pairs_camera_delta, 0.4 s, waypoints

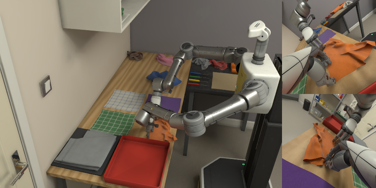R 105 161 1979, -1 85 52, -29 50 -82, 0, tips 19 50 133, 25 63 135, 6 59 135, -11 56 131. L 57 250 1831, 1 83 56, -28 54 -79, 46, tips 13 -18 135, 25 -81 135, 6 -81 135, -11 -80 131. Base. Camera 1195, 0 -85 -53

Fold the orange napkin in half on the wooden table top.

R: position x=+0 y=+3 z=+1 rotation rx=+0.1 ry=+0.0 rz=-0.2 grip=+1 thumb thumb_x=+1 thumb_y=+13 thumb_z=-6 index index_x=-1 index_y=-8 index_z=-2 middle middle_x=+0 middle_y=-4 middle_z=-2 ring ring_x=+0 ring_y=+0 ring_z=+0 | L: position x=+1 y=+3 z=+6 rotation rx=+0.5 ry=+0.3 rz=-0.2 grip=-15 thumb thumb_x=+1 thumb_y=-7 thumb_z=-1 index index_x=+0 index_y=+0 index_z=+0 middle middle_x=+0 middle_y=+0 middle_z=+0 ring ring_x=+0 ring_y=+0 ring_z=+0 | base forward=+0 left=+0 turn_left=+0.0
